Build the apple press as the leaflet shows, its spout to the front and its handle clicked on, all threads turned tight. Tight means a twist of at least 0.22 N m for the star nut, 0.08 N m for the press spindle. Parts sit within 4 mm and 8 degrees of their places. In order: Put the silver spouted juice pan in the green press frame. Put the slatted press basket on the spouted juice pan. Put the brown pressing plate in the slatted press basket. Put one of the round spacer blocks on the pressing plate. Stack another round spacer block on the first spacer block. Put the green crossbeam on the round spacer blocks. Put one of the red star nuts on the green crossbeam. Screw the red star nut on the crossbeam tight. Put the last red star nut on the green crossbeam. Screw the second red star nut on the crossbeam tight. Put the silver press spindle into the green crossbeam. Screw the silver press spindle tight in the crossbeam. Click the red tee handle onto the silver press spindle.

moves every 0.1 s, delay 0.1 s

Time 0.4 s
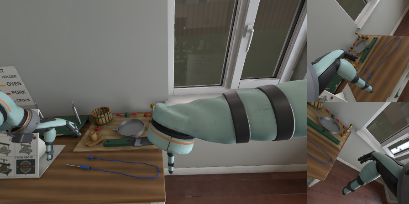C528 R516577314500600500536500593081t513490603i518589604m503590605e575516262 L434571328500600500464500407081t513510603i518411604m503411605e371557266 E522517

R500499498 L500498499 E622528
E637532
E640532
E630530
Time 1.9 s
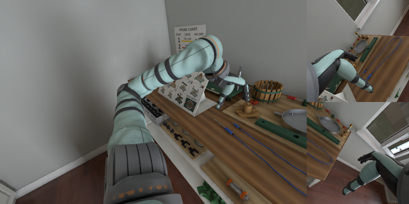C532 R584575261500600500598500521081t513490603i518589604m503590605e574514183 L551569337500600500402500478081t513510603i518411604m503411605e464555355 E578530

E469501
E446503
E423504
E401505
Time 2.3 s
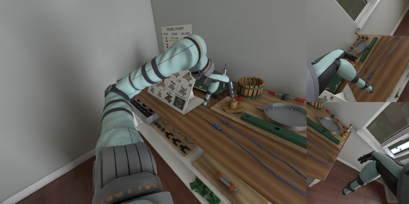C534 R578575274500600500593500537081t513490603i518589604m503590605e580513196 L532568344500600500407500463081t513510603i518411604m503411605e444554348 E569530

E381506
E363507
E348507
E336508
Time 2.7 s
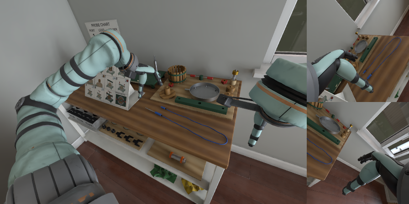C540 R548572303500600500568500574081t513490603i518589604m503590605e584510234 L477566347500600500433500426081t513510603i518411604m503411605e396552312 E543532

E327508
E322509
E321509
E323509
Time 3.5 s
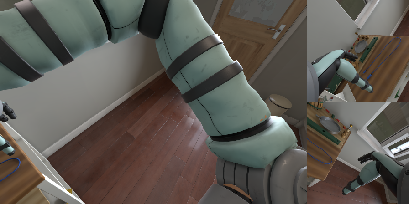C544 R424571280500600500431500572081t513490603i518589604m503590605e496509311 L376564211500600500569500428081t513510603i518411604m503411605e405550128 E456536

E385506
E405505
E428503
E452502
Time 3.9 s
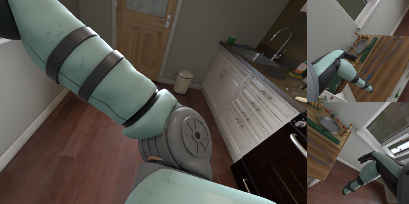C539 R407573228500600500402500521081t513490603i518589604m503590605e449511294 L405566145500600500598500479081t513510603i518411604m503411605e476552092 E422538

hold
hold
hold
hold
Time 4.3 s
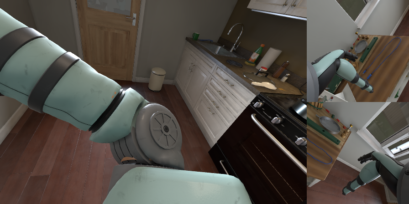C538 R407573217500600500400500509081t513490603i518589604m503590605e440511288 L416566134500600500600500491081t513510603i518411604m503411605e493553091 E415538

hold
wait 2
R501496501e502496498 L502496501
R502490501500500501500e509481495 L503490501500500501500e505484500
R503483501e515469492 L503483501e509471500
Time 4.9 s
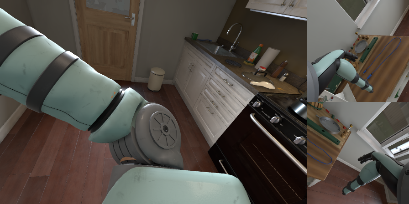C538 R407573217500600500400500509081t513490603i518589604m503590605e442509287 L416566134500600500600500491081t513510603i518411604m503411605e494551091 E415538

R503482501e514469492 L503482501e507469500
R501489501e510479493 L501488501e503478500
R499497502e505490495 L499496501500500499500
R498501502500500499500e501499498
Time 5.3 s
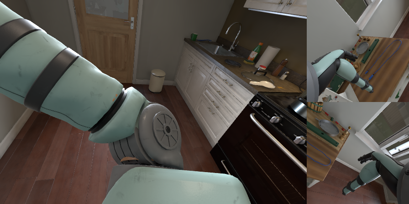C538 R402574217499600500400499509081t513490603i518589604m503590605e442505284 L412568134500600500600500492081t513510603i518411604m503411605e491548091 E415538

Re501499499
hold
hold
hold
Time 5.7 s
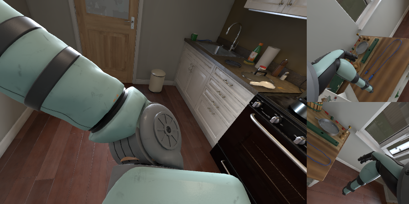C538 R403574217500600500400500509081t513490603i518589604m503590605e443504284 L412568134500600500600500491081t513510603i518411604m503411605e493548091 E415538

R502498500497500499500
R501499498491501497500
R500499496485503494500e494510517
R499497495477505491500e492516525
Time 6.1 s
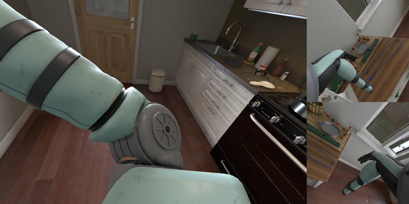C538 R403574215505599487401507510081t513490603i518589604m503590605e442507288 L412568134500600500600500492081t513510603i518411604m503411605e492548091 E415538

R498492495470507488500e492521535
R495485498463510486500e494526542
R490476504457513484500e498531550
R483467513451516483500e504537558
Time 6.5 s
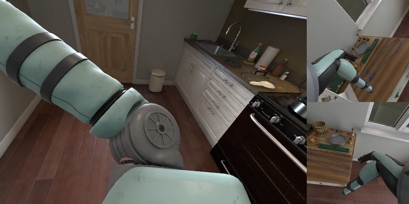C538 R401567212518575437407534514081t513490603i518589604m503590605e440517307 L412567134500600500600500491081t513510603i518411604m503411605e492548091 E415538

R475457528446520483500e512541561
R469448549443524483500e523541563
R466443572440526484500e534539562
R467441596439528488500
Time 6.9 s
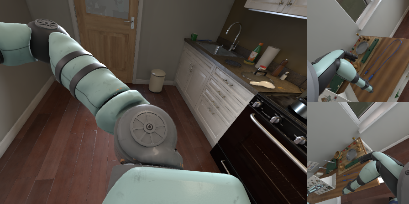C538 R386544231497497400423564501081t513490603i518589604m503590605e450533334 L412568134500600500600500491081t513510603i518411604m503411605e493548091 E415538

R475444618440528492500
R489446633442527497500
R507448638446525503500e568506536
R526450632453523510500
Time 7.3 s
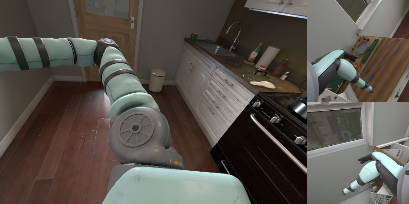C538 R378520281463432437424562479081t513490603i518589604m503590605e470541351 L412567134500600500600500491081t513510603i518411604m503411605e493548090 E415538

R542452617461520515500
R551454596470517519500
R554458572480515522500
R551463550490515522500e531467488
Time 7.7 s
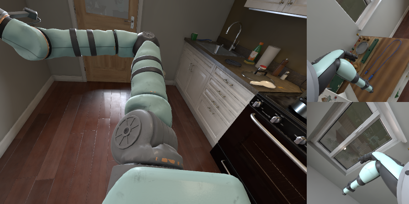C538 R400497333476403493405525479081t513490603i518589604m503590605e504528356 L412567134500600500600500491081t513510603i518411604m503411605e492548090 E415538

R544470530499516521500e519467485
R536478515507519519500e508470484
R528485506513522517500e500475485
R522491498515522514500e495479486
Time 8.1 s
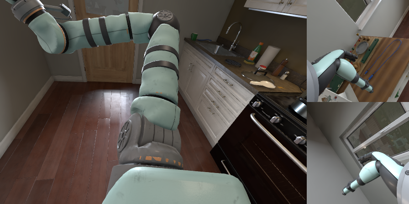C538 R416487342501401486400498508081t513490603i518589604m503590605e510514349 L412567134500600500600500491081t513510603i518411604m503411605e492548091 E415538

R517495494514520512500e493483488
R512497491512516510500e491486489
R508498490510512507500e492490491
R506499492508508505500e494493494
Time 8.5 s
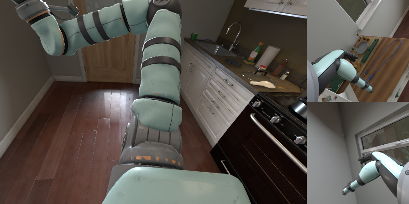C538 R422486338509406466407481530081t513490603i518589604m503590605e507506343 L412567134500600500600500492081t513510603i518411604m503411605e492548091 E415538

R504499495505505503500e495496497
Re497499499
hold
hold
hold
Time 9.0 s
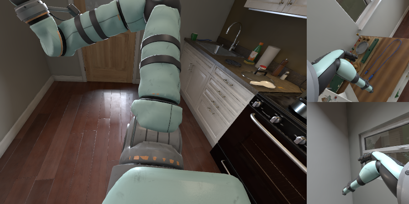C538 R423487337509408462409477533081t513490603i518589604m503590605e506505342 L412567134500600500600500491081t513510603i518411604m503411605e492548091 E415538

hold
hold
R503498500
R504497500
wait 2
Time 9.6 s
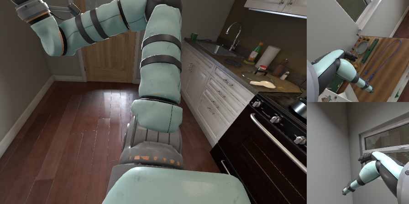C538 R423486337509408462409477533081t513490603i518589604m503590605e506505342 L412567134500600500600500491081t513510603i518411604m503411605e492548091 E415538

hold
R502497500500500501500
R506491498501500504500
R513481494501501509500
R522471490502502515500
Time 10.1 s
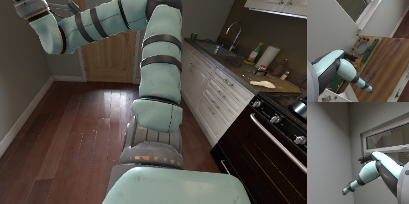C538 R426482335515409461411470534081t513490603i518589604m503590605e507505342 L412567134500600500600500491081t513510603i518411604m503411605e492548091 E415538

R531463488502503520500e507509508
R542456487501504525500e508512510
R554452486500504531500e507513510
R566452486499506536500e506515511
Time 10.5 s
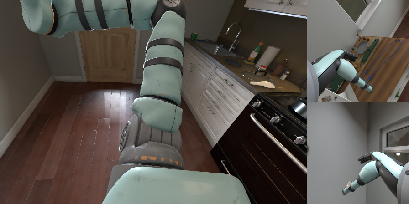C538 R445464329546422458430439537081t513490603i518589604m503590605e511509345 L412567134500600500600500491081t513510603i518411604m503411605e492548091 E415538

R579455488495507539500e504518513
R591461491491507543500e502519513
R601471496487507546500e497519512
R607485502481505547500e493519512
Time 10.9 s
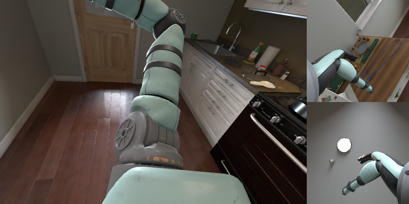C538 R484448325580458458484416553081t513490603i518589604m503590605e513516350 L412567134500600500600500491081t513510603i518411604m503411605e492548091 E415538

R609501509476502547500e489518511
R606517515472499547500e485515509
R600531521468494545500e481511507
R589544526466488543500e478507505
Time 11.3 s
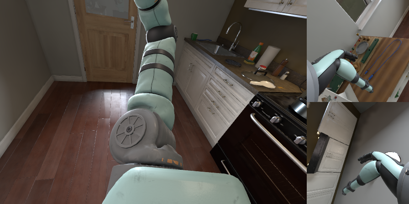C538 R526454330594499465529445579081t513490603i518589604m503590605e510522353 L412567134500600500600500491081t513510603i518411604m503411605e492548091 E415538

R563551523477483538500e468503502
R516541511506484527500e448501497
R487523507520488517500e434500490
R485510512515489510500e434497482
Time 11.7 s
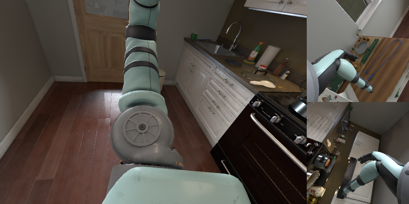C539 R544474338591540486527472592081t513490603i518589604m503590605e494524354 L411567134500600500600500492081t513510603i518411604m503411605e491547091 E415538

R490505515507490505500e439496476
R494505514502492503500e446495472
R496505511500494501500e453494469
R496503508499495499500e460495469
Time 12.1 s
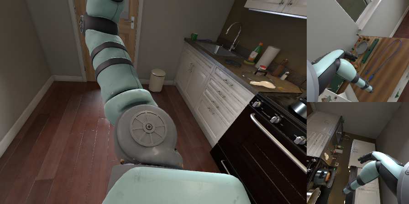C538 R540477345588547503516465592081t513490603i518589604m503590605e468522344 L412567134500600500600500491081t513510603i518411604m503411605e492548091 E415538

R494502506498496498500e468494470
R493501505498497498500e475496474
R495500503498498498500e482497480
R497500502498499498500e487498484
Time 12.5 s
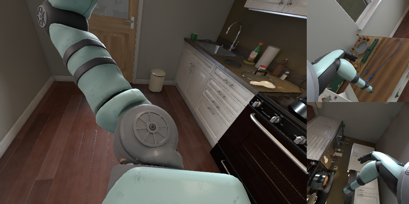C538 R537478348589545507510467594081t513490603i518589604m503590605e454519332 L412567134500600500600500492081t513510603i518411604m503411605e492547091 E415538

R500500502499499499500e492499490
Re497500496
hold
hold
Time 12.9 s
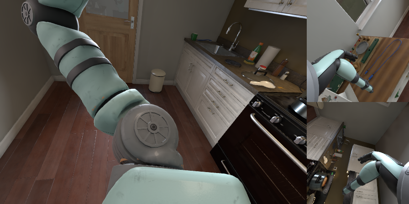C538 R536479348589544507508468595081t513490603i518589604m503590605e450518327 L412567134500600500600500491081t513510603i518411604m503411605e492548091 E415538

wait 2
B501500502
B502501507
B503501513
B504501518
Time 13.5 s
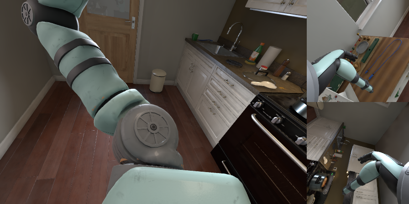C538 R536479348589544507508468595081t513490603i518589604m503590605e449518326 L412567134500600500600500491081t513510603i518411604m503411605e492548090 E415538

B506502524
B507503529
B508503535
B510503540
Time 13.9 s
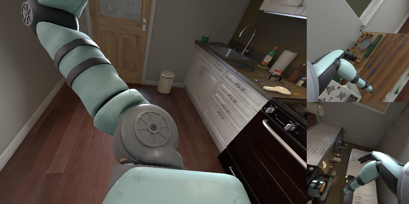C538 R536479348589544507508468595081t513490603i518589604m503590605e448518326 L412567134500600500600500491081t513510603i518411604m503411605e493548090 E415538

B511504545
B512505550
B513505554
B514505558
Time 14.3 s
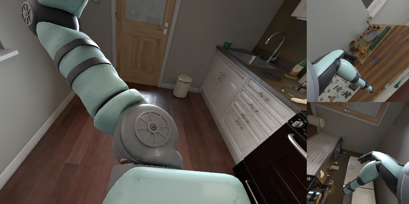C538 R536479348589544507508468595081t513490603i518589604m503590605e447518325 L412567134500600500600500491081t513510603i518411604m503411605e494548090 E415538

B515506563
B515506566
B516507569
B518507573
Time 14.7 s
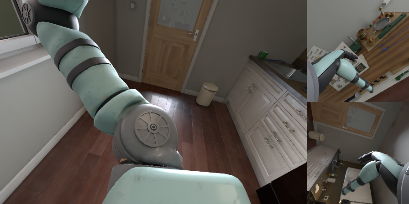C538 R536479348589544507508468595081t513490603i518589604m503590605e450518327 L412567134500600500600500491081t513510603i518411604m503411605e492548091 E415538

B518507575
B518507577
B519508579
B519508581
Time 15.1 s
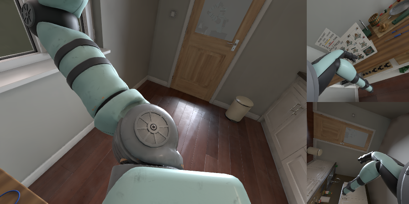C538 R536479348589544507508468595081t513490603i518589604m503590605e446518324 L412567134500600500600500491081t513510603i518411604m503411605e495548089 E415538

B519508582
B520508582
B520508583
B519508583
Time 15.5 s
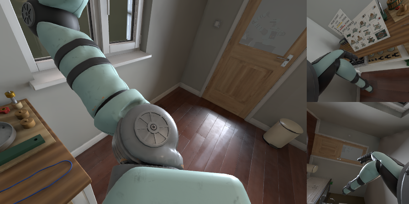C538 R536479348589544507508468595081t513490603i518589604m503590605e446518324 L412567134500600500600500491081t513510603i518411604m503411605e495548090 E415538

B519508582
B520508582
B519508580
B519508579
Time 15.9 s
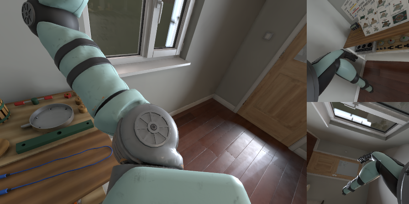C538 R536479348589544507508468595081t513490603i518589604m503590605e446518325 L412567134500600500600500491081t513510603i518411604m503411605e495548090 E415538

B518507577
B517507574
R503499500 B517507571
B517506568
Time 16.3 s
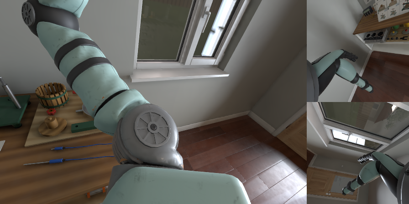C538 R536479348589544507508468595081t513490603i518589604m503590605e447518325 L412567134500600500600500491081t513510603i518411604m503411605e495548090 E415538

B516506565
B514506562
B513505558
B513505553
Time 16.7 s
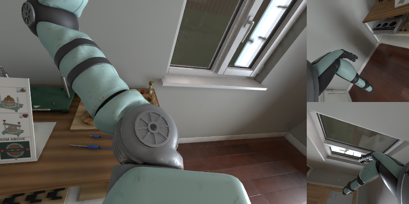C538 R536479348590544507508468595081t513490603i518589604m503590605e448518325 L412568134500600500600500491081t513510603i518411604m503411605e495548090 E415538

B512505548
B510504544
B509503539
L502498501 B508503533
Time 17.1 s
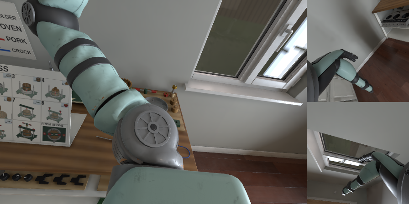C538 R536478348589544507508468594081t513490603i518589604m503590605e449518326 L412568134500600500600500491081t513510603i518411604m503411605e494548090 E415538

B507502528
B506502523
B504502517
B503501511
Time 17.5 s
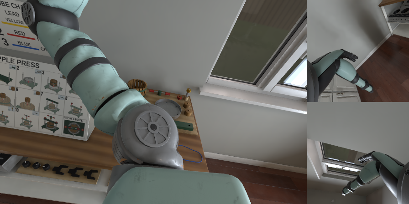C538 R536479348589544507508468595081t513490603i518589604m503590605e450518327 L412567134500600500600500491081t513510603i518411604m503411605e493548091 E415538

B501500506
B503496501
B511487500
B521476500
